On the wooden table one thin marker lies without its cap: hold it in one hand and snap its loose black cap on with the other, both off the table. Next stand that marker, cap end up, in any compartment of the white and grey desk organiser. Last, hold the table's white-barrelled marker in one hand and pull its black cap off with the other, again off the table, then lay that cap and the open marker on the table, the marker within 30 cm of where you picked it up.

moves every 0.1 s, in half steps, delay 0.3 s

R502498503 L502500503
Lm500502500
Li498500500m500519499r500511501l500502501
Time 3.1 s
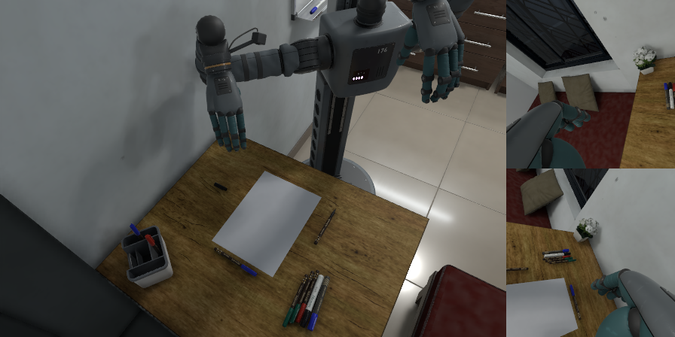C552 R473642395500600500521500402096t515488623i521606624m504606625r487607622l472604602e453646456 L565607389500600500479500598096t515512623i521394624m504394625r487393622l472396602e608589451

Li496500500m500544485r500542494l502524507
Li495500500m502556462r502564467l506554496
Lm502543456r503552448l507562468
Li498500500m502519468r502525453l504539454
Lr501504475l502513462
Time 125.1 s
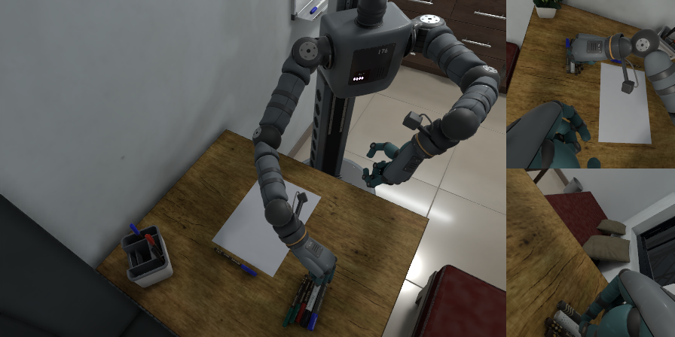C552 R519712328498596472589489456000t515539624i517550625m507544568r491541560l479540555e490673415 L550663381449557564527440575012t518473607i518434608m506457574r490460566l478461559e621639422

hold
Ri501498499
Rt500504499
hold
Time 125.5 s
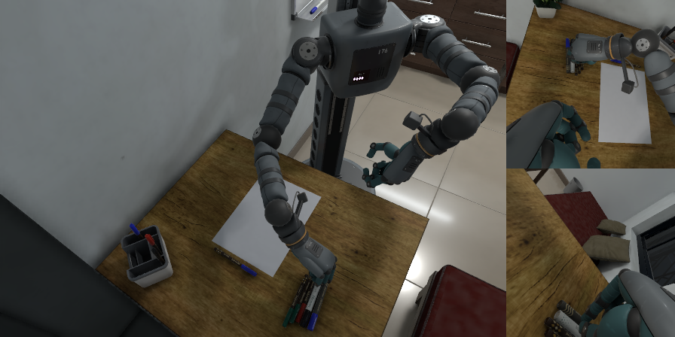C552 R519712328498596472589489456000t515539624i517550625m507544568r491541560l479540555e490673415 L550663381449557564527440575012t518473607i518434608m506457574r490460566l478461559e621639422

Rt500504499i500500499r499500501l500500501
Rm500500501
Rt500504498i500501500r500499502
Rm500500502l500499501
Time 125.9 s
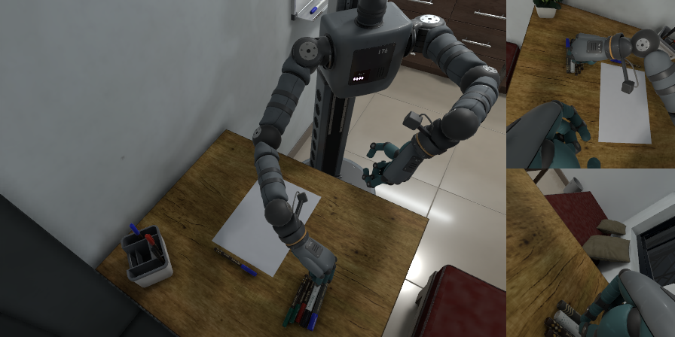C552 R519712328498596472589489456000t515538624i518549625m507544568r491541560l479540555e490673415 L550663381449557564527440575012t518473607i518434608m506457574r490460566l478461559e621639422

hold
Ri500500499m499500500
Rm500500499r500501499l500500499
hold
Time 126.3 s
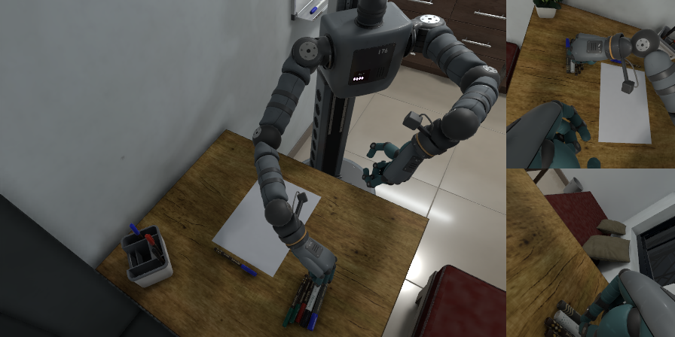C552 R519712328498596472589489456000t515538624i518549625m507544570r490540562l479540556e490673414 L550663381449557564527440575012t518473607i518434608m506457574r490460566l478461559e621639422

Rm500500499
Ri500501500m500500499l501501499
R502504503501500502500
R503510501r500500499
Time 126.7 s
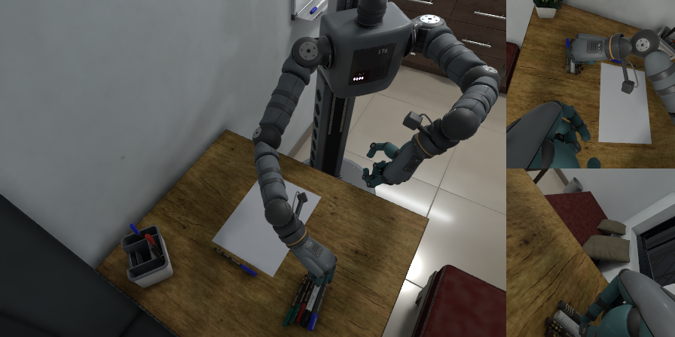C552 R519712328498596472589489456000t514537624i518548625m506544569r490541561l478539555e490673414 L550663381449557564527440575012t518473607i518434608m506457574r490460566l478461559e621639422

R504514499502498503500
R504518499
R504518502501500504500
R502514503
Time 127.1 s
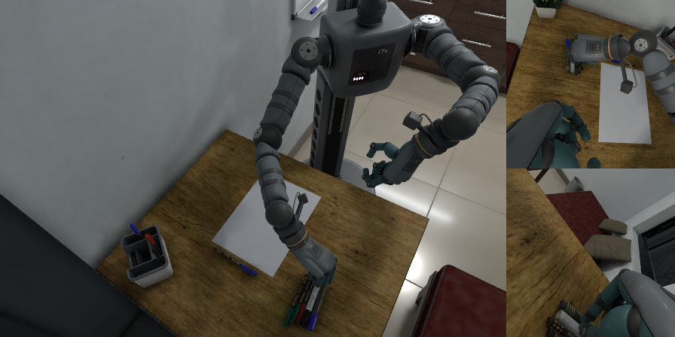C552 R520714327497596473589490456000t514537624i518548625m506544568r490541561l479540555e492673413 L550663381449557564527440575012t518473607i518434608m506457574r490460566l478461559e621639422

R502508503
R502506503
Ri500502500
Rt500504498
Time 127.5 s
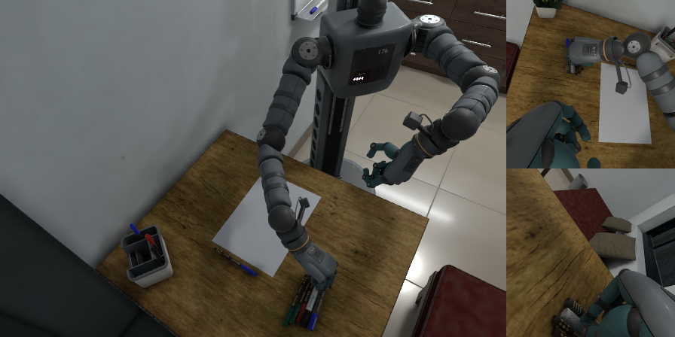C552 R520718327495596473590493456000t514537624i518548625m506544568r490541561l479540555e493674413 L550663381449557564527440575012t518473607i518434608m506457574r490460566l478461559e621639422

hold
hold
hold
R503500508
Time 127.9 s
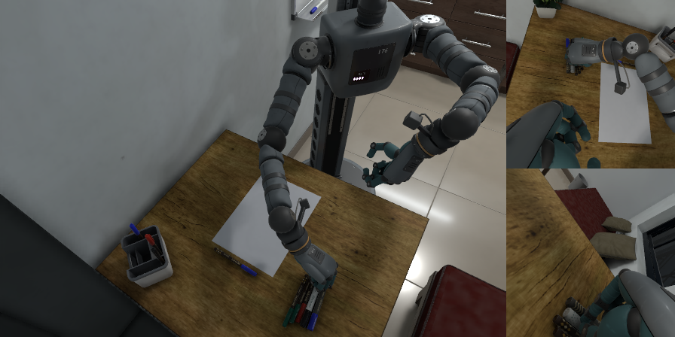C552 R520718327495596473589493456000t514537624i518548625m506544568r490541561l479540555e493674413 L550663381449557564527440575012t518473607i518434608m506457574r490460566l478461559e621639422

R506500513t500504499
R508500519
R509500521
R511502524
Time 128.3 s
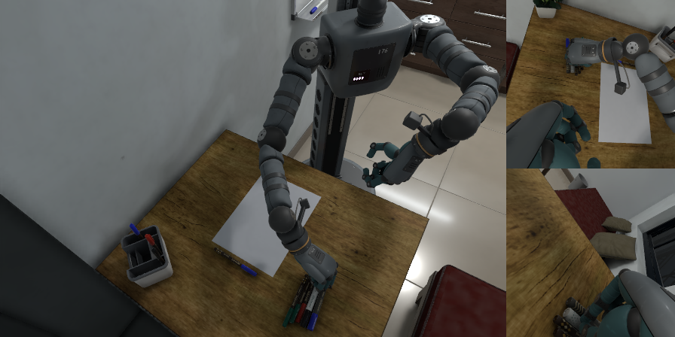C552 R520718327495596473589493456000t514537623i518548625m506544568r490541561l479540555e492674414 L550663381449557564527440575012t518473607i518434608m506457574r490460566l478461559e621639422

R512500528
R513500530
R514502529
R513500530
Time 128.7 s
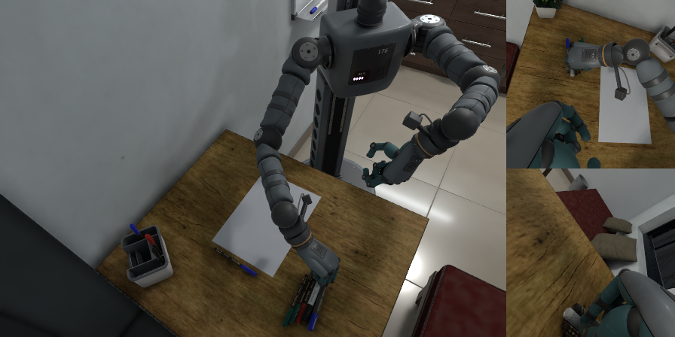C552 R523718332495596473589493456000t514537623i518548625m506544568r490541561l479540555e489677417 L550663381449557564527440575012t518473607i518434608m506457574r490460566l478461559e621639422

R513500530t500503499
R512502528
R514502529
R514500529
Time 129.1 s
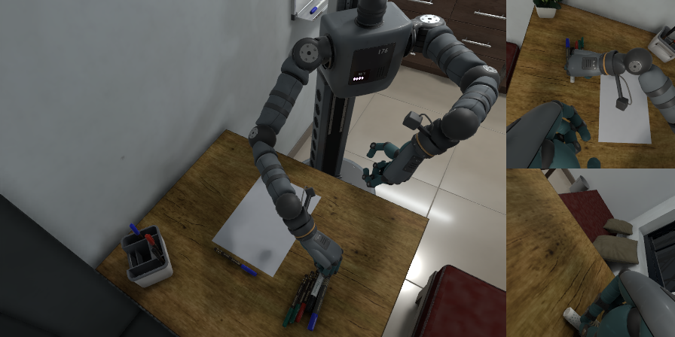C552 R525718337495596473589493456000t514537623i518548625m506544568r490541561l479540555e485679421 L550663381449557564527440575012t518473607i518434608m506457574r490460566l478461559e621639422

R513500527
R511500524
R509500521
hold
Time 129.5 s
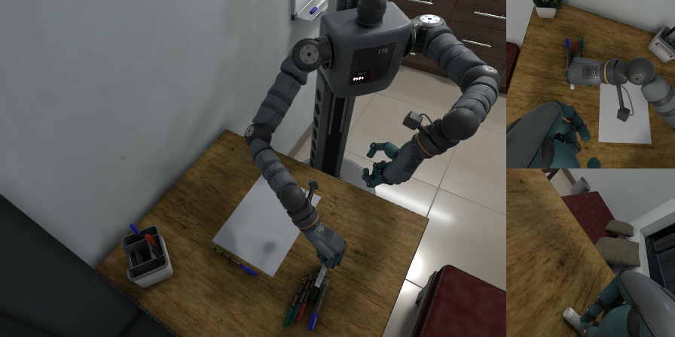C552 R528718343495596473589493456000t514537623i518548625m506544568r490541561l479540555e482680424 L550663381449557564527440575012t518473607i518434608m506457574r490460566l478461559e621639422

hold
R502500503
hold
hold
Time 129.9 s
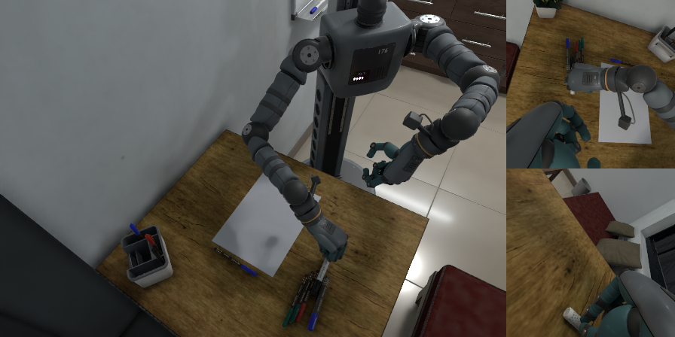C552 R529718345495596473589493456000t514537623i518548625m506544568r490541561l479540555e481681426 L550663381449557564527440575012t518473607i518434608m506457574r490460566l478461559e621639422

hold
hold
R501494502
R500488500503500501500
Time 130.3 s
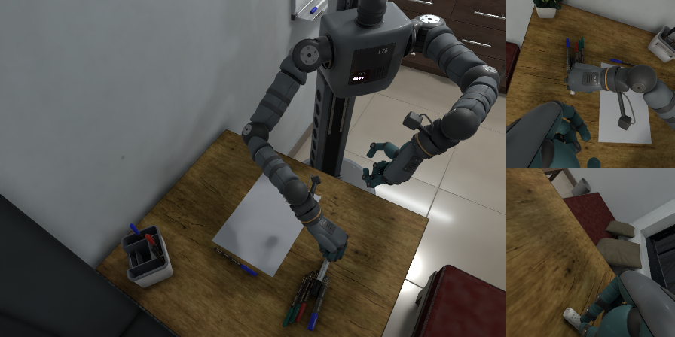C552 R529718345495596473589493456000t514537623i518548625m506544568r490541561l479540555e481681426 L550663381449557564527440575012t518473607i518434608m506457574r490460566l478461559e621639422

R497484495509500499500i500502500
R495482489514498496500t500504499
R492484481521498496500
R492488477527500494500
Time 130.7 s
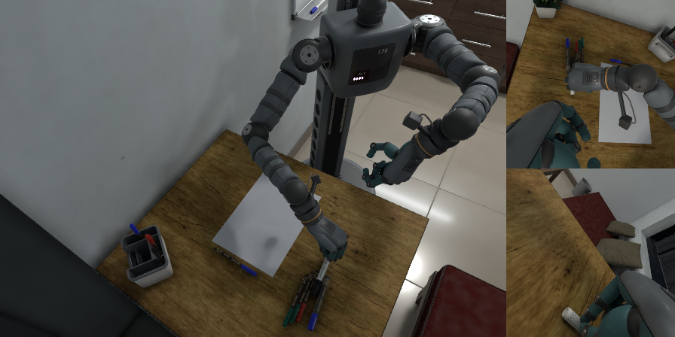C552 R529717345495597475589494456000t514537623i518548625m506544568r490541561l479540555e482680424 L550663381449557564527440575012t518473607i518434608m506457574r490460566l478461559e621639422

R493490478526500495500i500502500
R494494487519498497500
R497496495511500498500
hold
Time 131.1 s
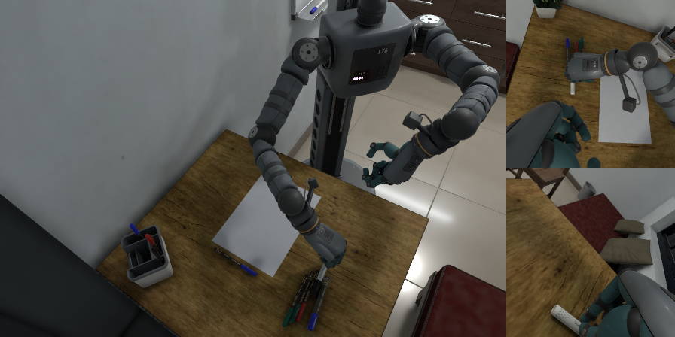C552 R527714340499600495590498456000t514537623i518548625m506544568r490541561l479540555e490674415 L550663381449557564527440575012t518473607i518434608m506457574r490460566l478461559e621639422

hold
hold
hold
hold
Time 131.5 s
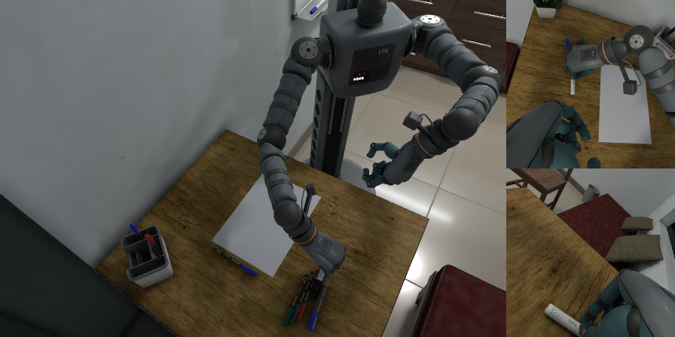C552 R526714340501600500590499456000t514537623i518548625m506544568r490541561l479540555e493672412 L550663381449557564527440575012t518473607i518434608m506457574r490460566l478461559e621639422

R501498504
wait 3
Rt500502499i500506501
Rt500491502i499520504m500500501
Rt500474503i498541503m500500503r500500502l500500501
Rt500455501i498550499m500500505r500499503l500500502
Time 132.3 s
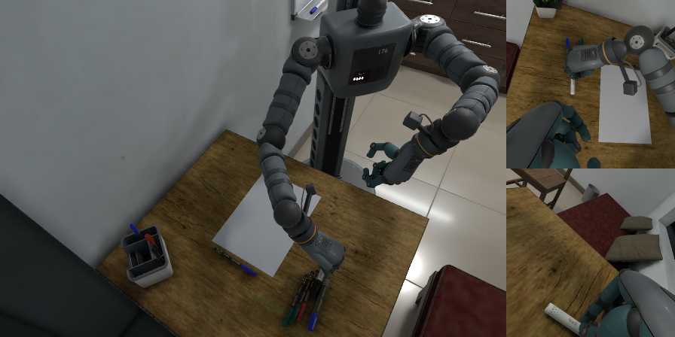C552 R526714340501600499590499456000t514537623i518550625m506544568r490541561l479540555e493672412 L550663381449557564527440575012t518473607i518434608m506457574r490460566l478461559e621639422

Rt501460498i499543495m500500505r500498504l500500503
hold
Rt500487497r499500502
Rl500500501
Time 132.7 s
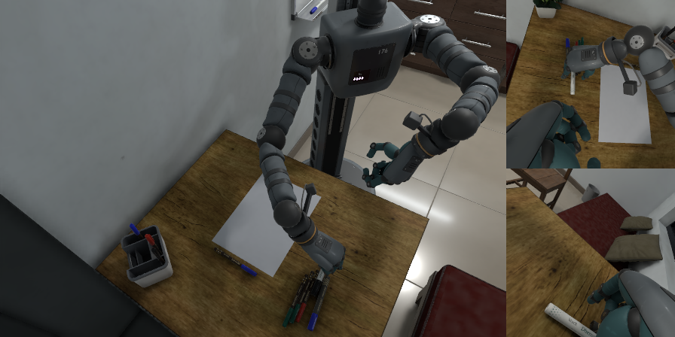C552 R526714340500600499590499456056t514499626i516596627m506544573r491540563l479540556e493672412 L550663381449557564527440575012t518473607i518434608m506457574r490460566l478461559e621639422

Rt500497499i499501499r500501501l500499501
Rt500510501i499495501l500499502
R501500504t500516502i499490502
Rt500516499i499489501
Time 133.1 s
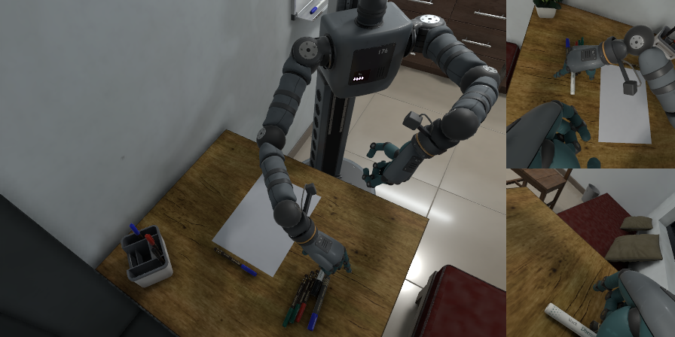C552 R526714340501600499590499456073t515487623i516605624m506544574r490540565l479540558e493672412 L550663381449557564527440575012t518473607i518434608m506457574r490460566l478461559e621639422

Rt500512493i500493499
Rt501513485
Rt501511485i500494491
Rt501510489i500490484
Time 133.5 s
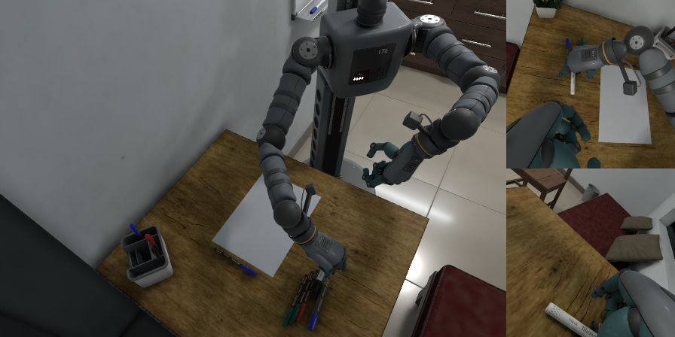C552 R526714340501600499590499456047t515505622i515591627m506544574r490540566l479539560e493672412 L550663381449557564527440575012t518473607i518434608m506457574r490460566l478461559e621639422

Rt501512495i501489483
Rt501509498i501491489
Ri502490496
Rt500501500i501490500
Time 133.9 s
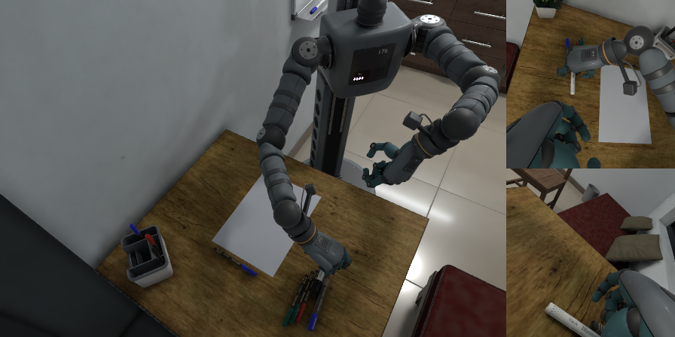C552 R526714340501600499590499456025t516521607i516578609m506544574r490540566l479539560e493672412 L550663381449557564527440575012t518473607i518434608m506457574r490460566l478461559e621639422

Rt500499500i501495500
Ri500496500
Rt500500499
Rt500503500
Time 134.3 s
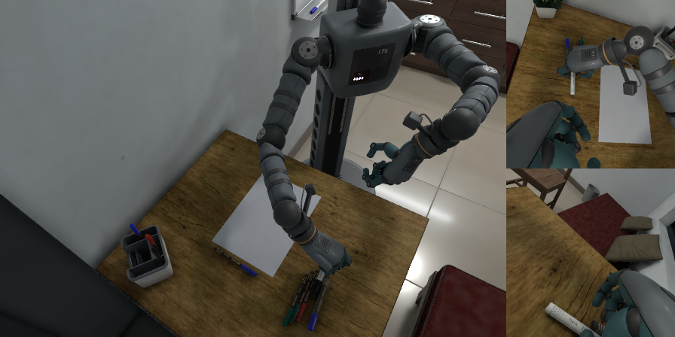C552 R526714340500600499590499456017t517524607i517569608m506544574r490540566l479539560e493672412 L550663381449557564527440575012t518473607i518434608m506457574r490460566l478461559e621639422

Rt500504500
Rt500502500i500497499m500500499
Ri500499500m499500500
Rt500501499i500498499m500500499
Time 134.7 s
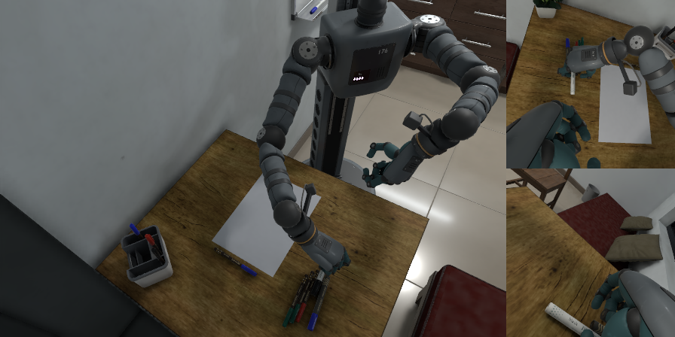C552 R526714340501600499590499456014t517526607i517567608m506544574r490540566l479539560e493672412 L550663381449557564527440575012t518473607i518434608m506457574r490460566l478461559e621639422

Rt501504499i501496499m500500498r500500498l500500498
Rt501501500i500501500m500500501r500500501l501500500
R502500503m500500501r500500501
Rl500500501
R502502503
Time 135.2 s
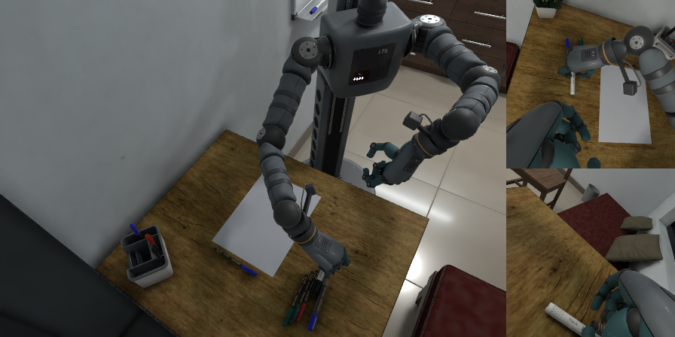C552 R526714340501600499590499456010t517529606i518564607m506543573r490540565l479539559e493672412 L550663381449557564527440575012t518473607i518434608m506457574r490460566l478461559e621639422

hold
R501502504
hold
R499500503
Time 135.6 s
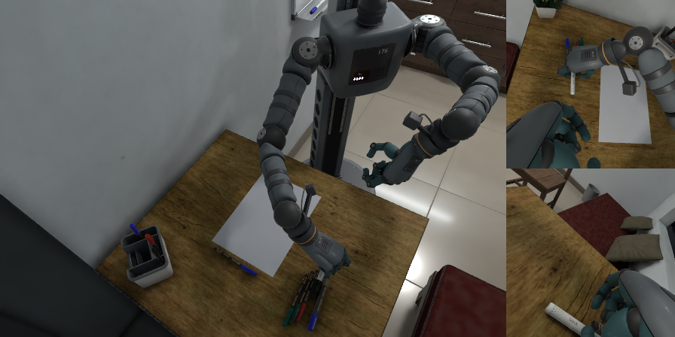C552 R526714340500600499590499456012t518528606i518566607m506543574r490540566l478539560e493672412 L550663381449557564527440575012t518473607i518434608m506457574r490460566l478461559e621639422

R501500502
R502502503
hold
R501500504
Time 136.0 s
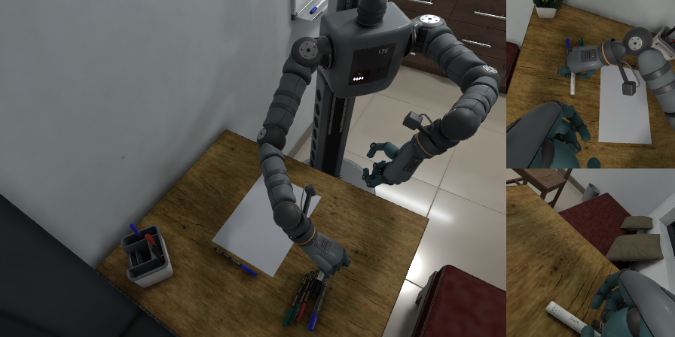C552 R526715339501600499590499456012t518528606i518566607m506543574r490540566l478539560e493672412 L550663381449557564527440575012t518473607i518434608m506457574r490460566l478461559e621639422

R501500504
R502502503
R502502503
hold
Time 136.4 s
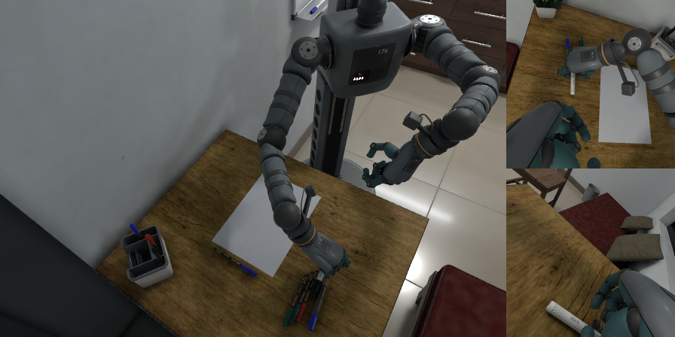C552 R526716339501600499590499456012t518528606i518566607m506543574r490540566l478539560e493672412 L550663381449557564527440575012t518473607i518434608m506457574r490460566l478461559e621639422

R502500506
R501502504
hold
R502500503
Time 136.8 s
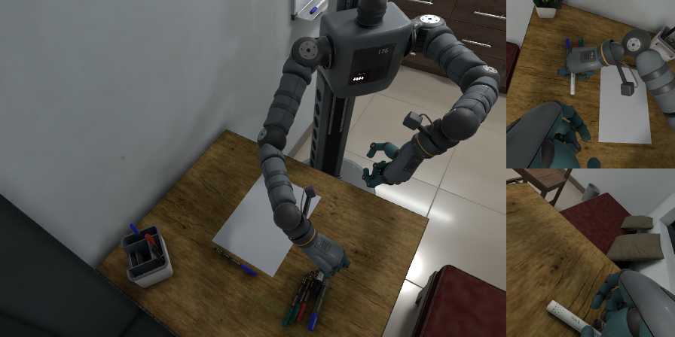C552 R526716340500600499590499456012t518528606i518566607m506543574r490540566l478539560e493673412 L550663381449557564527440575012t518473607i518434608m506457574r490460566l478461559e621639422

hold
R503500505
R502500503
hold
hold
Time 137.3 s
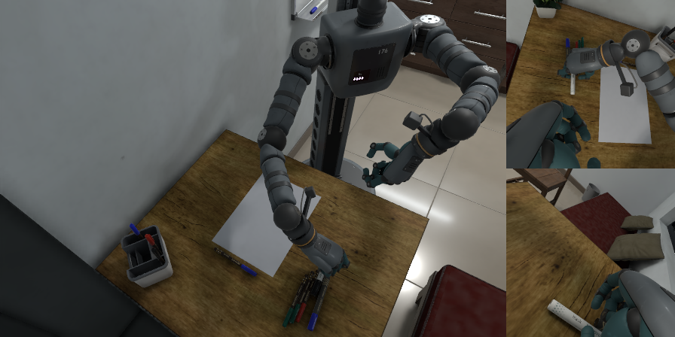C552 R526717340501600499590499456012t518528606i518566607m506543574r490540566l478539560e493673413 L550663381449557564527440575012t518473607i518434608m506457574r490460566l478461559e621639422

hold
R502508506t500501500i500499500
R502520506t500504499i500497499m500500498r500500498l501500498
R502526506500502500500t500501500i500499500m500500501r499500500l501500500
R502528503t500503499i500497499m500500499r500500499l500500499
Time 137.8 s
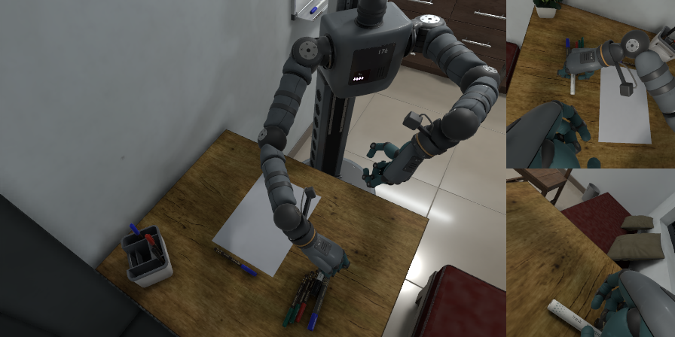C552 R526718340500600499590499456012t518528606i518566607m506543574r490540566l478539560e494673413 L550663381449557564527440575012t518473607i518434608m506457574r490460566l478461559e621639422

R501524504t500499501i500500501m500500501r500500501l500500501
R501516504
Ri500501501
hold
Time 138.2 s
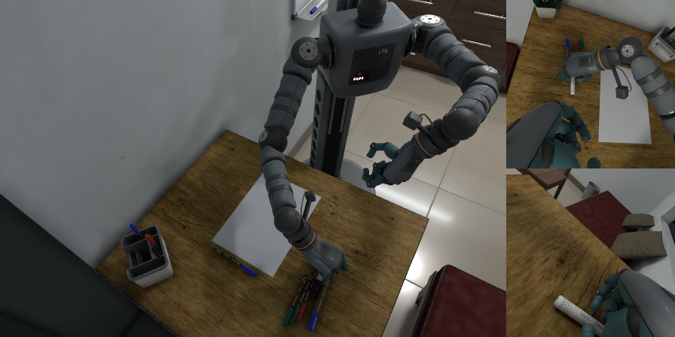C552 R526724340501600500589499455008t518530605i518564607m506543573r490540566l479539559e495675413 L550663381449557564527440575012t518473607i518434608m506457574r490460566l478461559e621639422

hold
hold
Rt500503500i500497500
Rt500505500i500495500
hold
